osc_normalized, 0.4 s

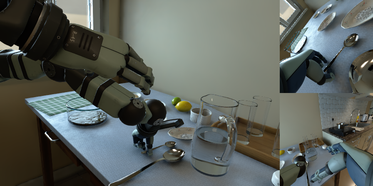R 531 -96 317, 13 78 -61, 99 -16 0, 81, tips 13 -10 103, 18 89 104, 3 90 105, -11 90 102. L 582 187 -2, 11 -3 -99, 47 -88 8, 10, tips 14 -23 91, 15 -56 91, 5 -36 62, -9 -34 55. Camera 584 -422 386, -5 96 -28, 100 6 4

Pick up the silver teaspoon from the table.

[0.000, 0.000, 0.000, 0.000, 0.000, 0.000, -1.00, 0.000, 0.000, 0.000, 0.000, 0.000, 0.000, 0.000, 0.000, 0.000, 0.000, 0.000, 0.000, -0.001, 0.003, 0.000, 0.000, 0.000, 0.000, 0.91, 0.000, -0.031, 0.000, -0.001, 0.036, 0.005, 0.000, 0.000, 0.000, 0.000, 0.000, 0.000]
